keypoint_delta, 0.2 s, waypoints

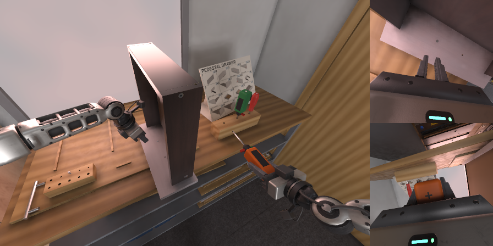R 259 442 281, -32 39 86, -94 0 -34, 42. L -177 450 413, 25 94 25, 65 3 -76, 17. Base. Camera 540, 0 66 75, 100 0 0

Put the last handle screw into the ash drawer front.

R499500500491498497509498504 L417499453505499497495500502 B500500500
